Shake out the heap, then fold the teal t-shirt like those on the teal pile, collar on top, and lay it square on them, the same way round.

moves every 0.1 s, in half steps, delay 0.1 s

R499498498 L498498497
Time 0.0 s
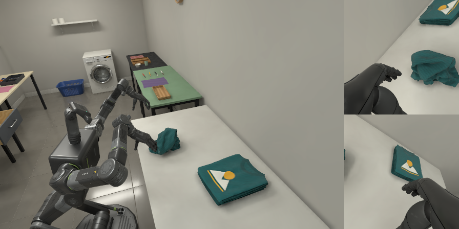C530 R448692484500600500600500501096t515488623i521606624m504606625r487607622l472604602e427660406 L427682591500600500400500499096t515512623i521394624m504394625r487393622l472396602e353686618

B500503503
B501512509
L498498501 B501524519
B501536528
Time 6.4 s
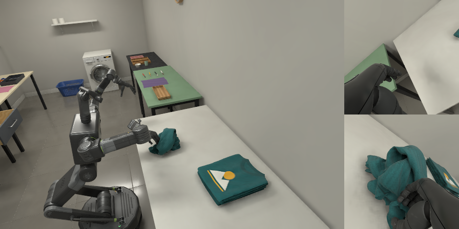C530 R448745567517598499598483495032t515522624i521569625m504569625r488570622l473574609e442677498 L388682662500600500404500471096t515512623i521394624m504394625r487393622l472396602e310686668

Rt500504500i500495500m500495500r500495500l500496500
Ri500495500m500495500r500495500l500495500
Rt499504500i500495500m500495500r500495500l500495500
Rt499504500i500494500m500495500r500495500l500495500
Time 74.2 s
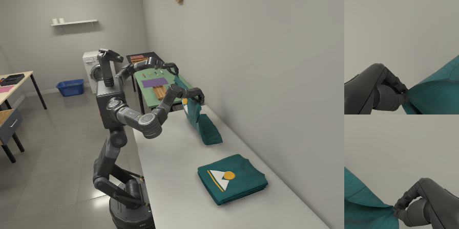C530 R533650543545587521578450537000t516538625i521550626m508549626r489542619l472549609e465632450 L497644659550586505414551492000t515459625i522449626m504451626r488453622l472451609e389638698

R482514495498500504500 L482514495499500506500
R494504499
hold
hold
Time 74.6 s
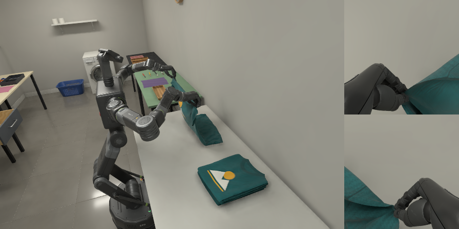C530 R529654542543588520580453538000t516538625i521550626m508549626r489542619l472549609e463633448 L492648657547588504412547492000t515459625i522449626m504451626r488453622l472451609e386639698

hold
hold
hold
hold
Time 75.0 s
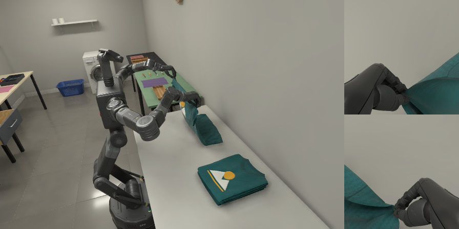C530 R529654542542588520580453538000t516538625i521550626m508549626r489542619l472549609e463633448 L492648658547588504412547492000t515459625i522449626m504451626r488453622l472451609e386639698

hold
L497498499
hold
hold
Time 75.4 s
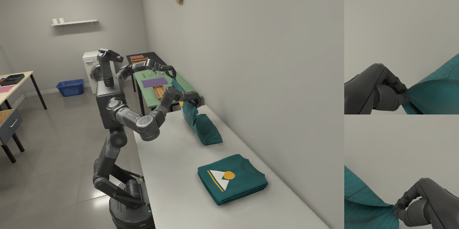C530 R529654542542588520580453538000t516538625i521550626m508549626r489542619l472549609e463633448 L492648657547588504412547492000t515459625i522449626m504451626r488453622l472451609e386638698

hold
hold
hold
hold
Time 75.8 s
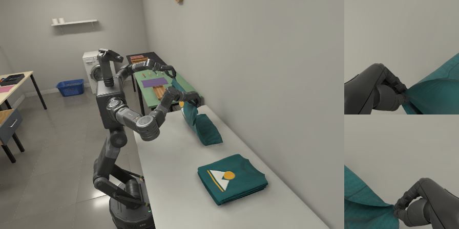C530 R529654542542588520580453538000t516538625i521550626m508549626r489542619l472549609e463633448 L492648657547588504412547492000t515459625i522449626m504451626r488453622l472451609e386639698

hold
hold
hold
hold
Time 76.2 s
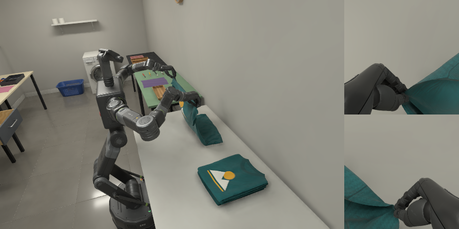C530 R529654542542588520580453538000t516538625i521550626m508549626r489542619l472549609e463633448 L492648658547588504412547492000t515459625i522449626m504451626r488453622l472451609e386639698

hold
hold
hold
hold
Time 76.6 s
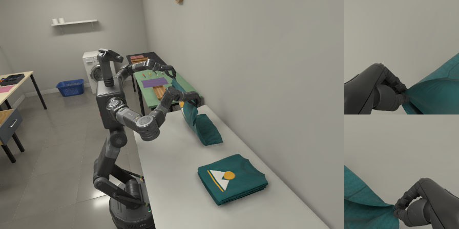C530 R529654542542588520580453538000t516538625i521550626m508549626r489542619l472549609e463633448 L492648658547588504412547492000t515459625i522449626m504451626r488453622l472451609e386639698

hold
hold
R500498500 L502498499 B499500500
R503498501 L503498501 B498500500
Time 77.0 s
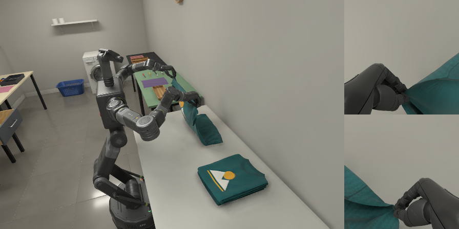C530 R529654542542588520580453538000t516538625i521550626m508549626r489542619l472549609e463633448 L492648658547588504412547492000t515459625i522449626m504451626r488453622l472451609e386639698

R506498501 L506498501 B497500500
R506498501 L506496501 B496500500
R508498502 L508496502 B494500500
R509496503 L509496503 B493500500
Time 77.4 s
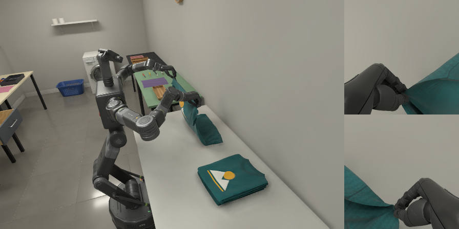C530 R529654542542588520580453538000t516538625i521550626m508549626r489542619l472549609e463633448 L493648657547588504412547492000t515459625i522449626m504451626r488453622l472451609e386639698

R511496502 L509498503 B493500500
R512496504 L512498504 B492500501
R517500504 L518498505 B491500501
R518498505 L518498505 B490500500
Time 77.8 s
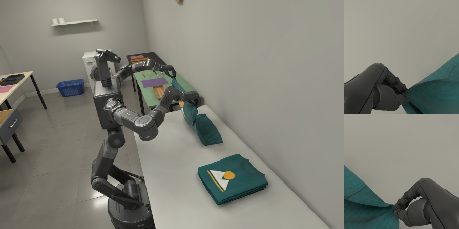C530 R529654542542588520580453538000t516538625i521550626m508549626r489542619l472549609e461633448 L492648658547588504412547492000t515459625i522449626m504451626r488453622l472451609e385639696

R519498504 L519498507 B490500500
R520498506 L520498506 B488499500
R522498505e511490514 L523496506 B488499501
R522496505 L522496505 B487500500
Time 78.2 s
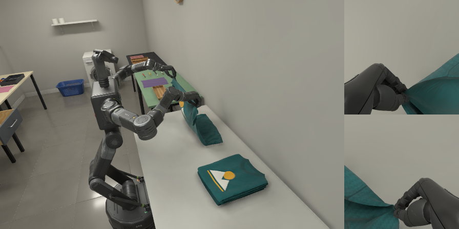C530 R529654542542588520580453538000t516538625i521550626m508549626r489542619l472549609e459632449 L493648658547588504412547492000t515459625i522449626m504451626r488453622l472451609e384639694

R523496506 L526496507 B486500500
R524498508 L525498510 B485500500
R527498509 L527496509 B485500501
R529496508 L529496508 B485500501
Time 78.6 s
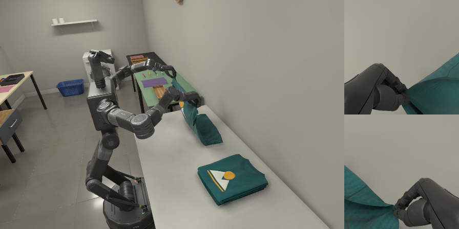C530 R529654542542588520580453538000t516538625i521550626m508549626r489542619l472549609e456631450 L492648658547588504412547491000t515459625i522449626m504451626r488453622l472451609e383639692

R530496509 L530498509 B485499501
R531498508 L531498508 B484499500
R530498507 L531496508 B483500500
R530498507 L531496508 B483500500
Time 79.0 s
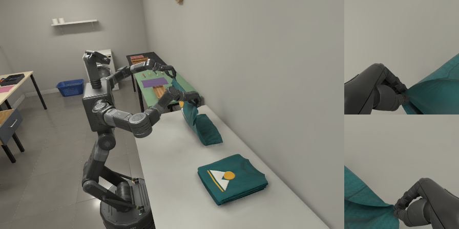C530 R529654542542588520580453538000t516538625i521550626m508549626r489542619l472549609e454631452 L493648658547588504412547491000t515459625i522449626m504451626r488453622l472451609e381640688

R530496509 L531496511 B483500501
R533498510500502500500 L533498510 B482500501
R533498510 L534498509e525494491 B482500501
R533496510 L533498510 B482500500
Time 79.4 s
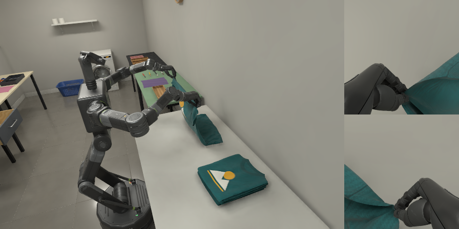C530 R529654542542588520580453538000t516538625i521550626m508549626r489542619l472549609e450631454 L492648658547588505412547491000t515459625i522449626m504451626r488453622l472451609e379640684

R531496508 L533494510 B483499500
R533498510 L533496510 B483499500
R534498509 L534496509 B483500501
R534498509 L534498509 B482500501
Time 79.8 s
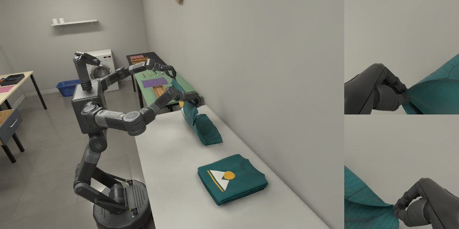C530 R529654542542588520580453538000t516538625i521550626m508549626r489542619l472549609e446630456 L492648658547588505412547491000t515459625i522449626m504451626r488453622l472451609e377639680

R530496509 L531498511500502500500 B482500501
R527496509 L528496510 B483500500
R529496508 L530494509 B484500500
R531498508 L531496508 B484499500
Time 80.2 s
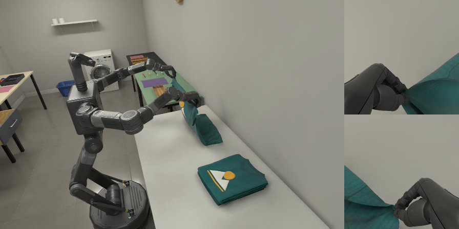C530 R529654542542588520580453538000t516538625i521550626m508549626r489542619l472549609e442630459 L492648658546589504412547492000t515459625i522449626m504451626r488453622l472451609e375639675

R531500508 L531498508 B484499501
R528498506 L528498506 B485500501
R526496507 L526496507 B486500501
R524496508 L525496510 B486500500
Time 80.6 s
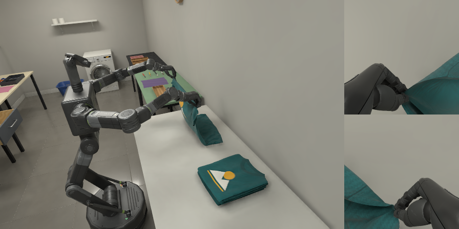C530 R529654542542589521580454538000t516538625i521550626m508549626r489542619l472549609e438630462 L492648658546589504412546492000t515459625i522449626m504451626r488453622l472451609e374638669

R524498508 L524496508 B486500500
R522496505 L523496506 B487500500
R520496506 L520496506 B489500501
R520496506 L520498506 B489500501
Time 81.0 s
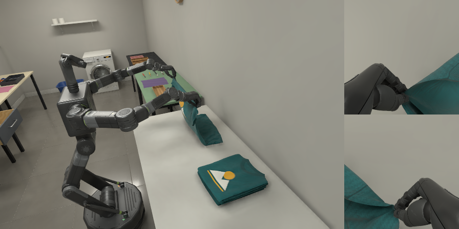C530 R529654542542589520580453538000t516538625i521550626m508549626r489542619l472549609e434630466 L492648658546589504412547492000t515459625i522449626m504451626r488453622l472451609e373638664

R519498507 L518498505e518490484 B490500500
R515498505 L516498506 B490499500
R511496502 L512494504 B492499500
R513498501 L511500502 B493500500
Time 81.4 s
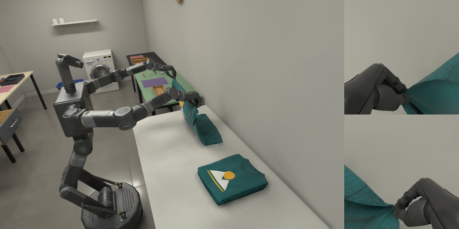C530 R529654542542588521580453538000t516538625i521550626m508549626r489542619l472549609e432630469 L492647658547588504412547491000t515459625i522449626m504451626r488453622l472451609e373636660

R511496502 L510498501 B494500500
R508498505 L511498502 B494500500
R507498503 L507496503 B495500500
R504496500 L503494501 B496500500
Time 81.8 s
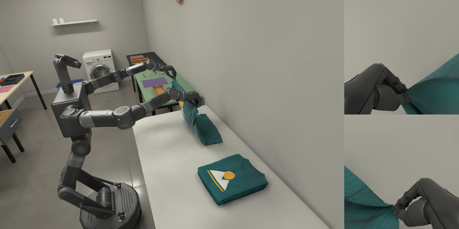C530 R529654542542588520580453538000t516538625i521550626m508549626r489542619l472549609e430630471 L493648658546589504412547491000t515459625i522449626m504451626r488453622l472451609e372636657

L500496500
R500498500 L500498500 B498500500
hold
hold
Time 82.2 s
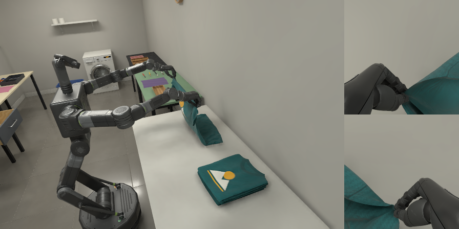C530 R529654542542588521580453538000t516538625i521550626m508549626r489542619l472549609e429630472 L492648658547588504412547491000t515459625i522449626m504451626r488453622l472451609e372636655

hold
hold
hold
hold
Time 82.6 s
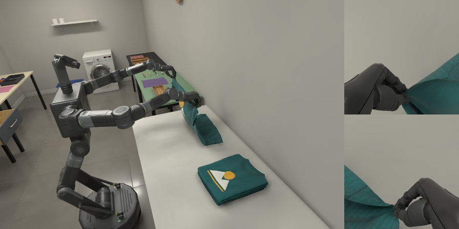C530 R529654542542588520580453538000t516538625i521550626m508549626r489542619l472549609e429630472 L492648658546588504412547491000t515459625i522449626m504451626r488453622l472451609e372636655

R497496499 L496496498
Re503508508 Le507504493
R496496500e503512508 Le507508493
Re503516508 Le509512492
R496494498e500514507 Le509512492
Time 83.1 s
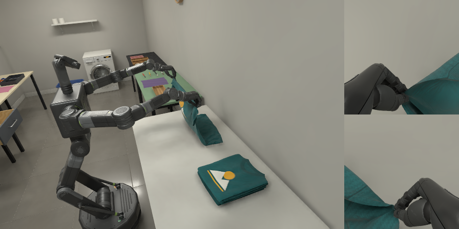C530 R529654542542589520580453538000t516538625i521550626m508549626r489542619l472549609e429631472 L492648658546588504412547491000t515459625i522449626m504451626r488453622l472451609e372637655

R496494498e501516509 L496494498e509514492
Re501520509 Le510516494
Re504522509 Le511518491
Re504522509 Le511518491
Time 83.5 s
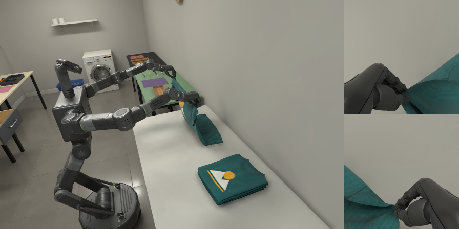C530 R529654542542588520580453538000t516538625i521550626m508549626r489542619l472549609e429634473 L492648658547588504412547491000t515459625i522449626m504451626r488453622l472451609e373640654

R497496499e504522509 Le512518490
Re504522509 L497498499e512520492
Re504520509 Le510516494
Re504520509 Le510516494
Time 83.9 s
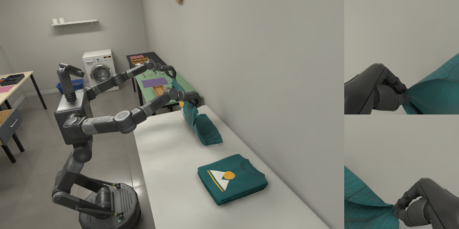C530 R529654542542588520580453538000t516538625i521550626m508549626r489542619l472549609e429639474 L492648658546588504412547491000t515459625i522449626m504451626r488453622l472451609e375643653

Re504522509 Le510518494
Re504522509 L496496498e512518492
Re505522511 Le512518492
Re505526511 Le513522491
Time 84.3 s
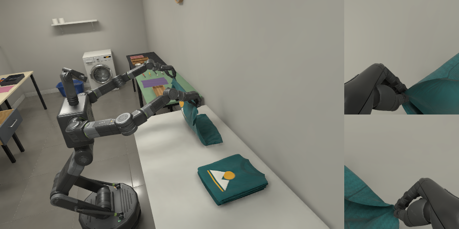C530 R529653542542588521580453538000t516538625i521550626m508549626r489542619l472549609e430643474 L492647658547588504412547491000t515459625i522449626m504451626r488453622l472451609e376647653

Re505528511 Le515522490
Re508530512 Le515524490
R497496499e505526511 Le515518490
Re509528513 L496496498e515518490
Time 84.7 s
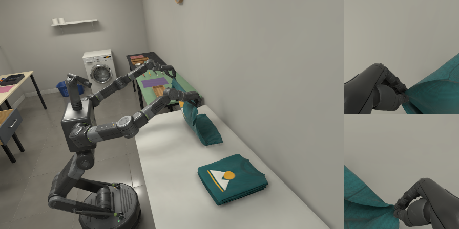C530 R529654542542588520580453538000t516538625i521550626m508549626r489542619l472549609e431648476 L492648658546588504412547491000t515459625i522449626m504451626r488453622l472451609e379651651

R497500499e509528513 Le515520490
Re505520511 L497498499e513516491
Le507512493
R496498498e504514507 Le507512493
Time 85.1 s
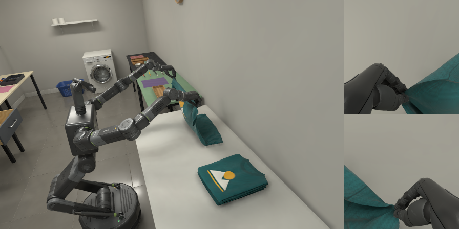C530 R529654542542588521580453538000t516538625i521550626m508549626r489542619l472549609e432653477 L492648657546588504412547491000t515459625i522449626m504451626r488453622l472451609e381655650

Re504512507 L496498498
R497502499
hold
R497500499
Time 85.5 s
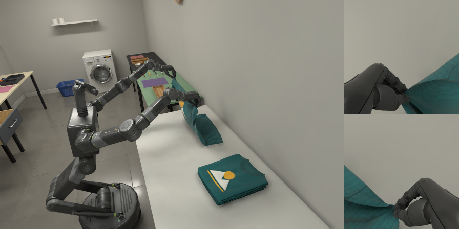C530 R529654542542588520580453538000t516538625i521550626m508549626r489542619l472549609e433655478 L492648658547588504412547491000t515459625i522449626m504451626r488453622l472451609e382657650

hold
hold
hold
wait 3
R497498499
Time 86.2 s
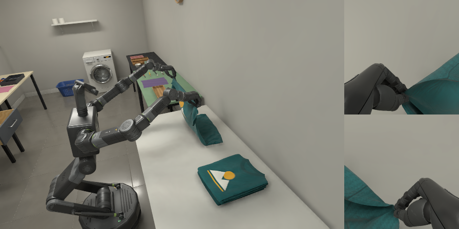C530 R529654542542588520580453538000t516538625i521550626m508549626r489542619l472549609e433655478 L492648657547588504412547491000t515459625i522449626m504451626r488453622l472451609e382657650

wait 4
R494500499 L494500499
R485508495 L486508497
R475520490499500503500 L474520493499500503500
R463532486498498504500 L459534488
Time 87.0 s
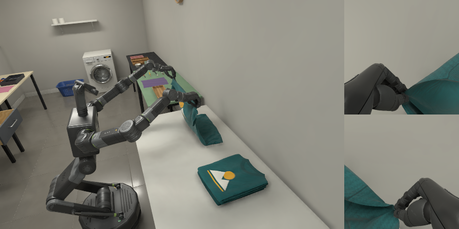C530 R527655542542588520580453538000t516538625i521550626m508549626r489542619l472549609e433655477 L491649657546588505412547491000t515459625i522449626m504451626r488453622l472451609e381658651

R451542484498498504500 L449542483500500504500
R446548482498498504500 L444550484500500504500
R446550482498498504500 L444550484499500506500
R449550483499498506500 L444550484
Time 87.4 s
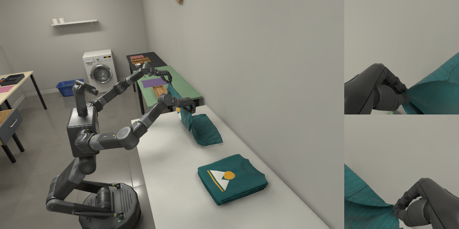C530 R518664539540590519580456540000t516538625i521550626m508549626r489542619l472549609e431658465 L481658654544590505411544491000t515459625i522449626m504451626r488453622l472451609e373664661

R449550483499498506500 L446550482499502506500e458522534
R447550484498498504500 L447552484499502506500
R449550483498498504500 L447552484499500506500
R449550483496498505500 L447552484499500506500
